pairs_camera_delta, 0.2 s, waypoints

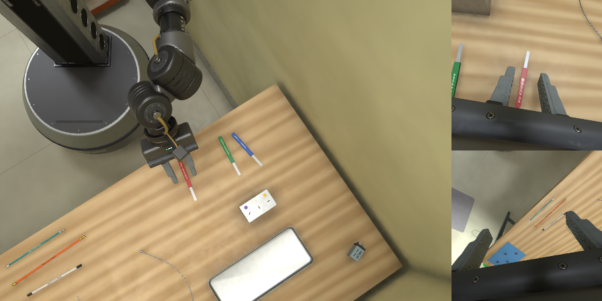R -497 69 592, 0 17 99, 100 -1 0, 110. L -98 54 877, 24 69 68, -92 38 -6, 36. Camera 1732, 0 -17 -99

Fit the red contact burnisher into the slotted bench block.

R: position x=+0 y=+0 z=+0 | L: position x=+1 y=+6 z=+21 rotation rx=-0.1 ry=+0.0 rz=+0.0 grip=-9
